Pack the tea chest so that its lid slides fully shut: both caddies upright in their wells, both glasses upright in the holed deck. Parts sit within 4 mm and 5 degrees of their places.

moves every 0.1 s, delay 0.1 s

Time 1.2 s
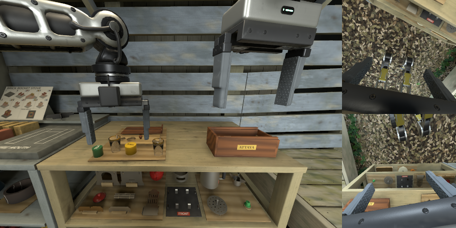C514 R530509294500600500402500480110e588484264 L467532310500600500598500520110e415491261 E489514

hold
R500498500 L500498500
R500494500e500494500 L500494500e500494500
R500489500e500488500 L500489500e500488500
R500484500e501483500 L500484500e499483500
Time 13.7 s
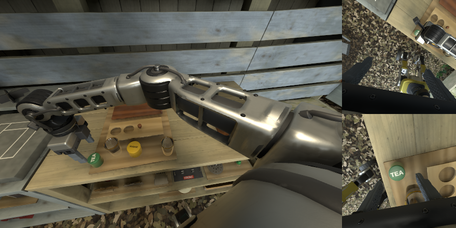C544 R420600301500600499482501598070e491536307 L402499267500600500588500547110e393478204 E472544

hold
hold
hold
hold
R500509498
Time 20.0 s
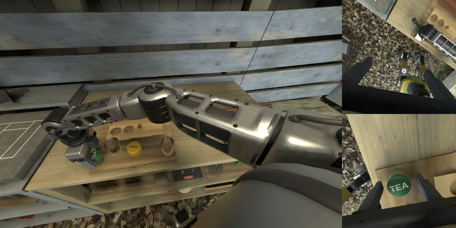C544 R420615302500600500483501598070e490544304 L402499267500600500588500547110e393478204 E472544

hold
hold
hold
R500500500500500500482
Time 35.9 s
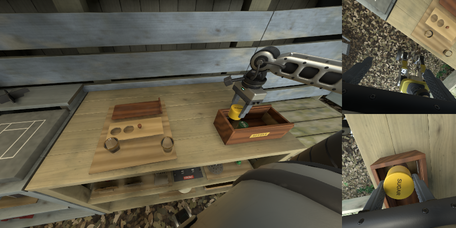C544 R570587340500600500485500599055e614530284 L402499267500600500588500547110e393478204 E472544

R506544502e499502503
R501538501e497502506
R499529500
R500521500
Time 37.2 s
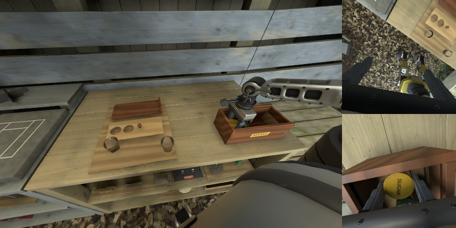C544 R573610340500600500485500599055e613530286 L402499267500600500588500547110e393478204 E472544

R500505500
R500505500
R500506500
R500506500
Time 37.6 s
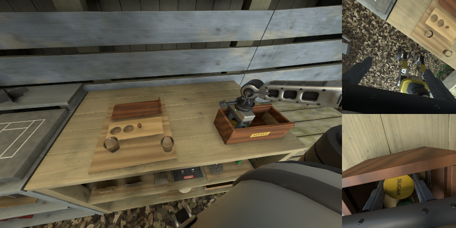C544 R573613340500600500485500599055e612530287 L402499267500600500588500547110e393478204 E472544

hold
hold
hold
R500500500500500500517
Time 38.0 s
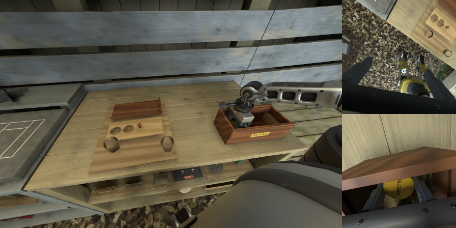C544 R573614340500600500485500599055e612531287 L402499267500600500588500547110e393478204 E472544

hold
hold
hold
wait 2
R500482500
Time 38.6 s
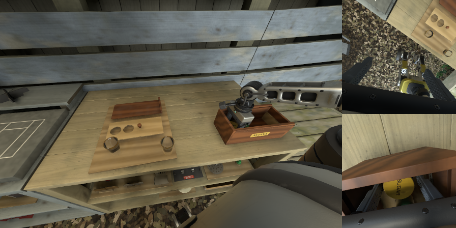C544 R573614340500600500485500599072e612531287 L402499267500600500588500547110e393478204 E472544

R499464500
R498453500
R494450500
R482453501
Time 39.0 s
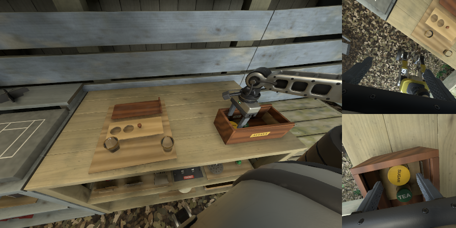C544 R572598340500600500485500599072e614530284 L402499267500600500588500547110e393478204 E472544

R469461501499500500478
R457473501
R450484502500499500500
R447493502e477496537
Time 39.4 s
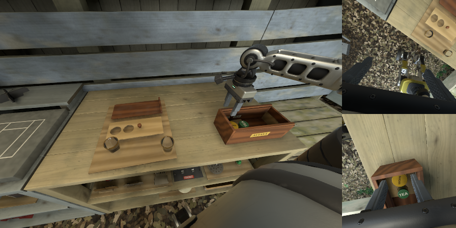C544 R557584341500600500485500599050e611530290 L402499267500600500588500547110e393478204 E472544

R446497501e473493538 Le499496498
R446500501e469493536
R446500502
R446500502500499500500
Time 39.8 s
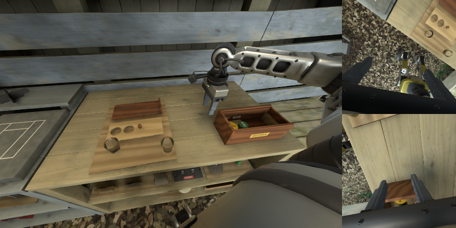C544 R534583341501600500484500599050e599529306 L402500267500600500588500547110e393478204 E472544

R446500502
R446500502500499501500
R446500502
R446500501
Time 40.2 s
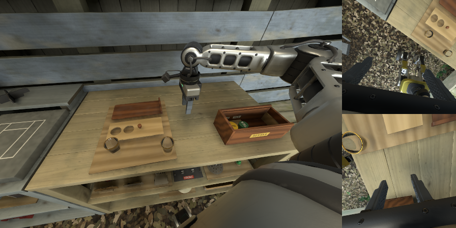C544 R510583342500600499483501599050e582528320 L402499267500600500588500547110e393478204 E472544

R446500501e451497518
R446499502e450495514
R446499502
R447502502500499501500
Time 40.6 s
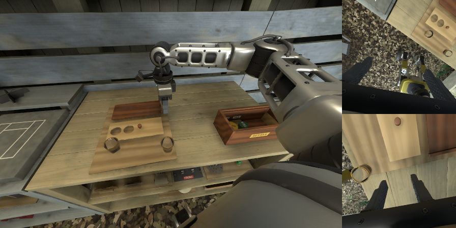C544 R487583343500600499483501599050e560526328 L402500267500600500588500547110e393478204 E472544

R447505502
R449512502501499500500
R453520501501499500500
R465529501
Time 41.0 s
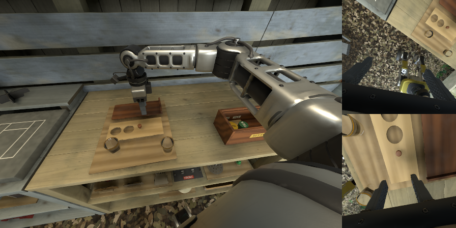C544 R464587344501600499482501598050e537528329 L402500267500600500588500547110e393478204 E472544

R478533502
R489530502
R496523501
R500513500
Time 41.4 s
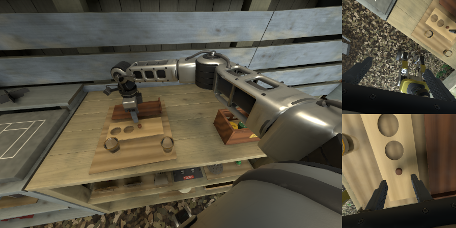C544 R456599344501600499482501598050e525534327 L402500267500600500588500547110e393478204 E472544

hold
hold
hold
R501510500
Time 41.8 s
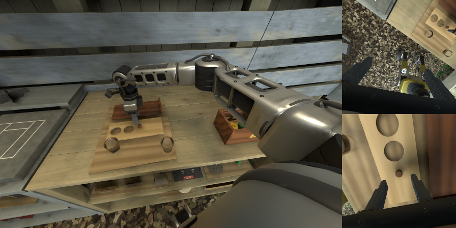C544 R456602344500600500482500598050e525536327 L402500267500600500588500547110e393478204 E472544

R502522500
R502528500
R501527500
R500522500
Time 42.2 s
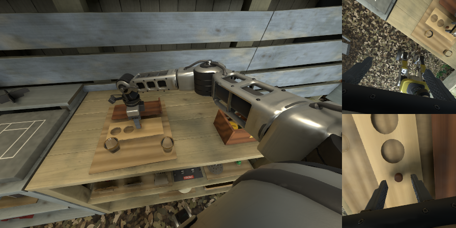C544 R456612344500600500482500598050e524541326 L402500267500600500588500547110e393478204 E472544

R500516500
R500509500
hold
hold
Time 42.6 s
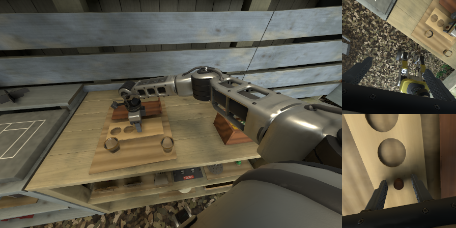C544 R456617344500600500482500598050e524544325 L402500267500600500588500547110e393478204 E472544

R500500500500501500479
hold
hold
hold
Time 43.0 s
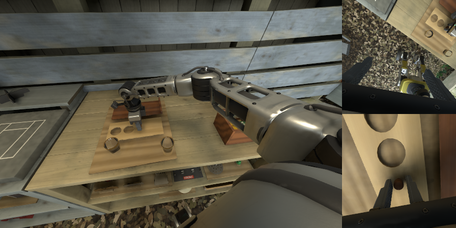C544 R456617344500600500482500598029e524544325 L402500267500600500588500547110e393478204 E472544

R500500500500500500480
hold
hold
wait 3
R500485500
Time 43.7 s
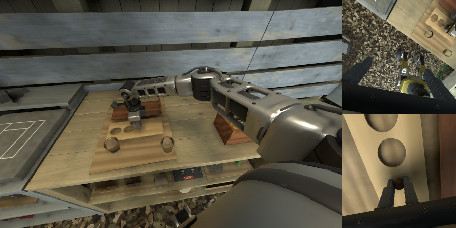C544 R456617344500600500482500598019e524544326 L402500267500600500588500547110e393478204 E472544

R500469500
R500456500
R501451499
R507450500500504500500
